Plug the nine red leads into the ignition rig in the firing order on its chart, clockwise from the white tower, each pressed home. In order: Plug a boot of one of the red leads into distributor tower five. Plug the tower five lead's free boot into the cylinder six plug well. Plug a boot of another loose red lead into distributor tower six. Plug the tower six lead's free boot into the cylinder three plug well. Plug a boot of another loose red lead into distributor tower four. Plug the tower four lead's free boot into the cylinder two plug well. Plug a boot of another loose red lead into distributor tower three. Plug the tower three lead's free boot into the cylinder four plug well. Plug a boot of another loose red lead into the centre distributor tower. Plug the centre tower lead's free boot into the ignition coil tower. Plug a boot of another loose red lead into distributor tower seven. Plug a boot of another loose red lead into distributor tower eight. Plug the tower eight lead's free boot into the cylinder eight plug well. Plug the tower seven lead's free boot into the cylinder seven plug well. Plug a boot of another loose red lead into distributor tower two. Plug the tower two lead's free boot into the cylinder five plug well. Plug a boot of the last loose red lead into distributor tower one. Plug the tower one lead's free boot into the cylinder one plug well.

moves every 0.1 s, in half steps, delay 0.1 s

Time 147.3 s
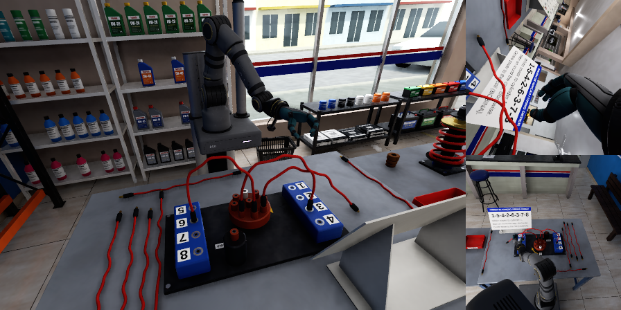C529 R552572398496536407595474486028t513519604i518560605m503560606e488500479

R576582490521520470500
R576584486521520470500
R574586482522520468500
R575588480522520468500
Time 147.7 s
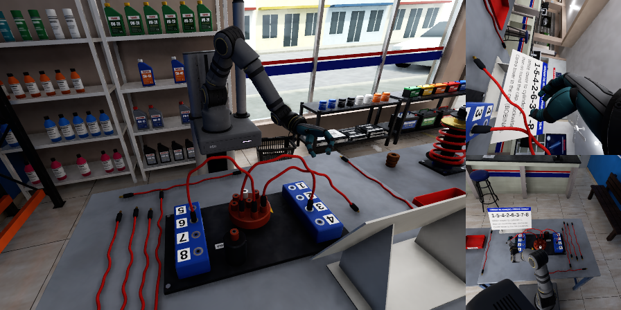C529 R566588397493550414586459469028t513519604i518560605m503560606e499512463

R573590476522520468500
R567590475521518470500
R559584474519516472500
R547572477515512475500e533584475
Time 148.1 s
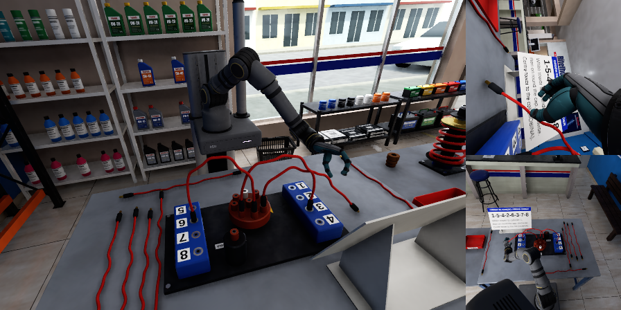C529 R580605393492563423571449451028t513519604i518560605m503560606e511529453

R536556480512510481500e522570482
R522532486
hold
hold
